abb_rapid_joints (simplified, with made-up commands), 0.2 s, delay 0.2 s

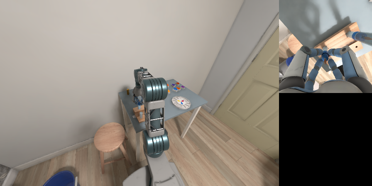R joints 1 4 12 97 0 71 157, 596 -28 123, 0 0 -100, -94 -33 0, 32, tips 0 -25 158, 25 0 157, 0 25 157, -25 0 157. Torso joints 497. Base. Camera 23 139 671, 76 -22 -60, -28 -96 0
MoveAbsJ [0.6,3.8,12.1,97.3,-0.3,70.8,156.6], v10, fine, tool0;
g_MoveTo 31.5;
Set_thumb [0.0,-25.3,157.5];
Set_index [24.5,0.0,157.0];
Set_middle [0.0,25.2,157.2];
Set_ring [-24.9,0.0,157.4];
Set_torso [497.0];
Set_base [0.0,0.0,0.0];

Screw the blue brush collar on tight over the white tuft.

MoveAbsJ [6.8,-5.7,12.2,97.1,0.5,71.0,108.5], v200, fine, tool0;
g_MoveTo 31.8;
Set_thumb [0.0,-25.3,156.8];
Set_index [24.7,0.0,156.9];
Set_middle [0.0,25.3,157.1];
Set_ring [-24.7,0.0,157.5];
